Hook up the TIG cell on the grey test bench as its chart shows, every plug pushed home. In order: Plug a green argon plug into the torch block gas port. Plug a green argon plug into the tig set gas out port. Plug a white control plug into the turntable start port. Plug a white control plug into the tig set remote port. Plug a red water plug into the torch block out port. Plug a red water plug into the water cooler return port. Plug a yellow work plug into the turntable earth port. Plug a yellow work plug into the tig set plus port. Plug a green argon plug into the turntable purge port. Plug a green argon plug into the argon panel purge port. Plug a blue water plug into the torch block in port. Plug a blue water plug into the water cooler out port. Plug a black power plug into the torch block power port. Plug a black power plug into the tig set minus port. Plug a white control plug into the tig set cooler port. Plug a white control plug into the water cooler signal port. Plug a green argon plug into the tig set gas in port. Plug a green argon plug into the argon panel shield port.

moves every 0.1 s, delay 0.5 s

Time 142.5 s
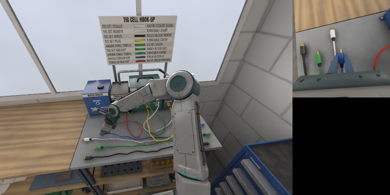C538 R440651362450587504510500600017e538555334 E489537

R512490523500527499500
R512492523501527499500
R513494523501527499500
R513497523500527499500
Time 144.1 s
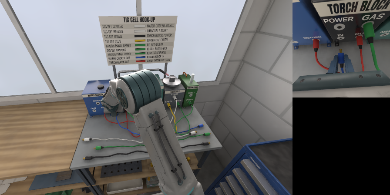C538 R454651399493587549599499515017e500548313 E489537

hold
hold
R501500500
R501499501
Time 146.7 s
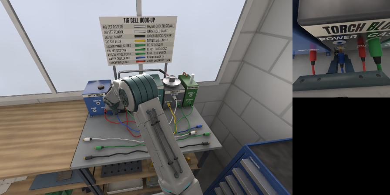C538 R453652407493588548599499515017e500553321 E489537

hold
hold
hold
R500499502
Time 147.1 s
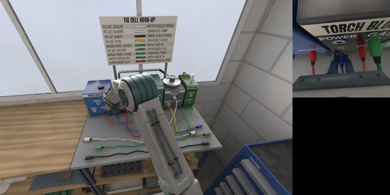C538 R453652407493587549599500516017e500552319 E489537

R500499500
R500499498500500500500
hold
R500500499499500500500
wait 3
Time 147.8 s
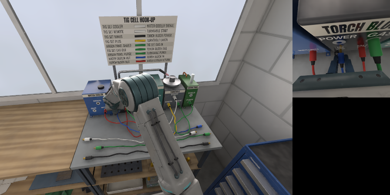C538 R453652406492587549599500515017e500552319 E489537

hold
R501500499
hold
hold
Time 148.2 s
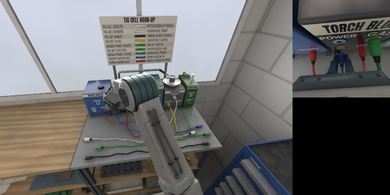C538 R453652406493587548599500516017e500552319 E489537

R500500500
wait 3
R500499500501500500500
R501499499502500500500
R500498500502500501500
R500499503
R500500505501500500500
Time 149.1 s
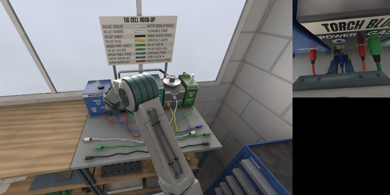C538 R453652406493587548599500516017e500552319 E489537

R500501505
R499500505
R499499506
R499499507
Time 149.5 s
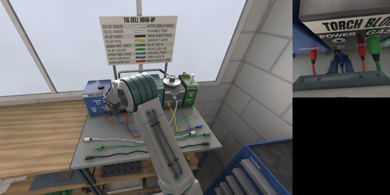C538 R453651406492586550599500516017e500551318 E489537

R498499508
R498499508
R498499509
R498499510
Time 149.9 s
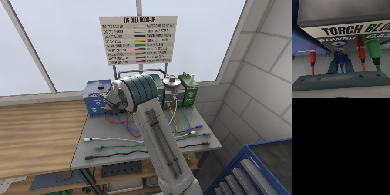C538 R453652408492586550599500515017e499552319 E489537

R498499510
R498499508
R498499510
R498499511
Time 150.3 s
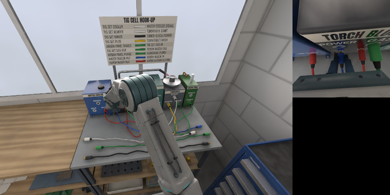C538 R453651410493587549599499515017e500553321 E489537

hold
R500501502500500500500
R499500502501500501500
hold
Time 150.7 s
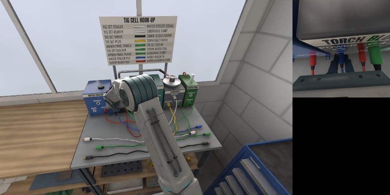C538 R453651411493587548599499515017e500554322 E489537

hold
R500500503501500500500
hold
R500500500500500500500
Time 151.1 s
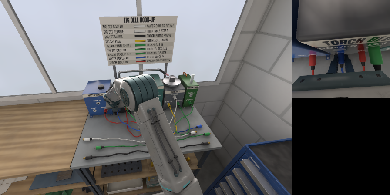C538 R453651410493587548599500515017e500554321 E489537

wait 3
R500500500500500500512
hold
hold
R501490496502500500497
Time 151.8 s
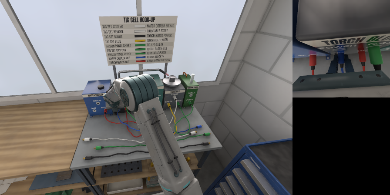C538 R453651410493587548599500515017e500554321 E489537

R504477488
R511465477502502501500
R521459470501505501500
R535463467500510500500
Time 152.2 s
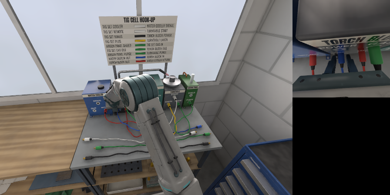C538 R453651409493587549599500515028e500554321 E489537

R549471468499515499500
R561482475499519499500
R568489483499520500500
R572495491499521500500
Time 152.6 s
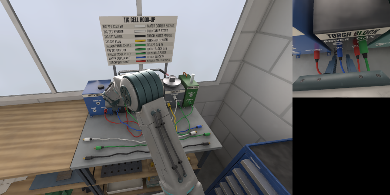C538 R457639401493586551599500512026e505543310 E489537

R574498496499521500500
R573500499500521500500
R573500500500521499500
R572500500499520499500
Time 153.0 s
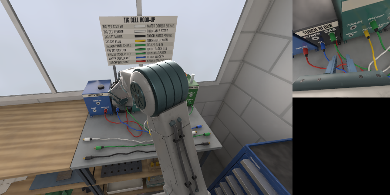C538 R481630391506586551599501488026e515533296 E489537

R572500500499520500500
R572500500500521500500
R572500500500521500500
R571500499500520499500
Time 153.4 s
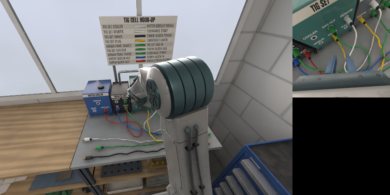C538 R512629390521586547591501458026e521531293 E489537

R571500498500520499500
R570502496500520500500
R570505493500520500500
R567512487500520500500
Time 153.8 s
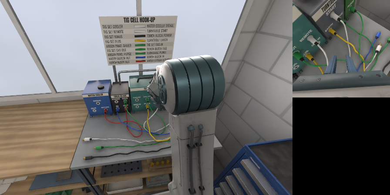C538 R543629390533587538574501433026e526531295 E489537

R561522482500519500500
R545535483500515499500
R527547488500510499500e503518533
R512548494500505500500
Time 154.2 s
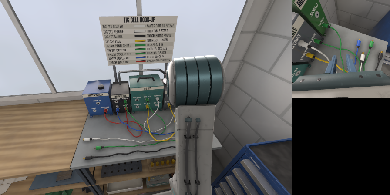C538 R576631388543587524548501412026e530533301 E489537

R504540497
R501523499
R499509500
R499501500500500500500
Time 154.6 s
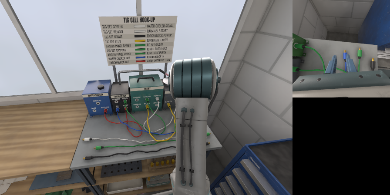C538 R592644383547587516531500405026e533539313 E489537

hold
hold
hold
R501505498
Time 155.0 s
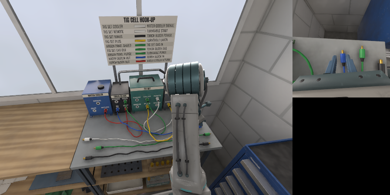C538 R594656382547587515530500405026e532543320 E489537

R501511496
R501514497500500499500
R501513499
R500510500
R500507499
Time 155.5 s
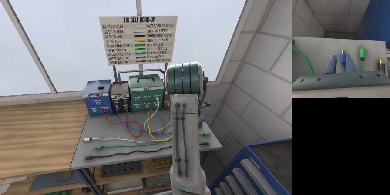C538 R594657382547587515530500405026e532544321 E489537

R500503500
R500501500
hold
R500500500500500500474
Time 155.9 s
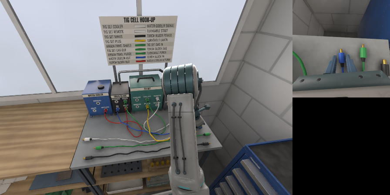C538 R594662381548586515530500404026e530547324 E489537

hold
hold
hold
hold
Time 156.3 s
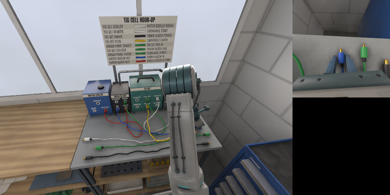C538 R594663381548586515530500405026e530547325 E489537

hold
R496486499
R491471497
R484456495500499500500
R478449495499497500500
R470446494499494500500
R463447493500491500500
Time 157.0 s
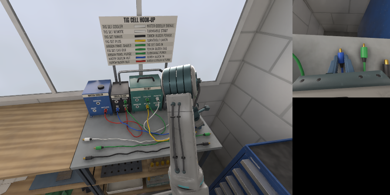C538 R594663381548586515530500404017e530546323 E489537

R454455492500488500500
R445465492499486500500
R438478492499485500500
R434489492500485500500
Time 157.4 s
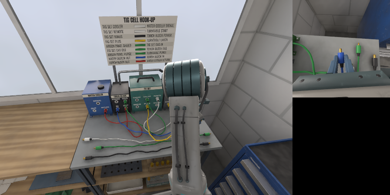C538 R584641378547586517534500406017e529535306 E489537

R433496492500485501500
R432499492500485501500
R432501493499485501500
R432501492499485500500
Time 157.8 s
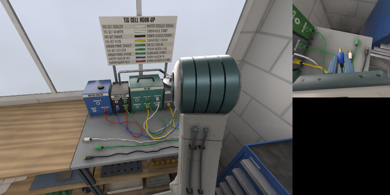C538 R562625375543586526552500415017e531528286 E489537

R432501492500485500500
R432500492500485501500
R432501492500485501500
R432501492500485500500
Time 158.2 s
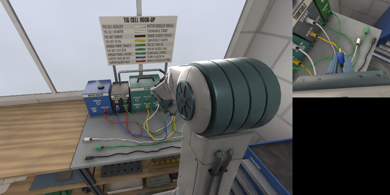C538 R533624371536586535570500428017e530527279 E489537

R431500492500485500500
R432500492500485501500
R432501492500485501500
R432501492500485501500
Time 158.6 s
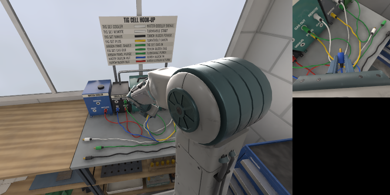C538 R508624368529586541582500443017e526527279 E489537

R432501492500485500500
R432502494500485500500
R432506501500485501500
R434511510500485501500
